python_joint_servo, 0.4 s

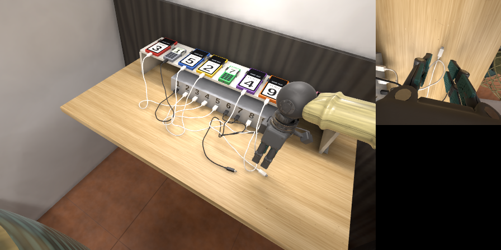R joints 124 72 45 126 91 75 -11, 567 -380 885, 0 0 -100, -87 49 0, 40. Torso joints 614. Camera 145 -172 1427, 68 7 -73, 16 -98 6
arm.servo_j([2.166, 1.254, 0.790, 2.194, 1.590, 1.302, -0.191])
arm.gripper.move(0.040)
torso.move(0.614)

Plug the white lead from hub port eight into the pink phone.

arm.servo_j([2.133, 1.263, 0.799, 2.206, 1.564, 1.286, -0.107])
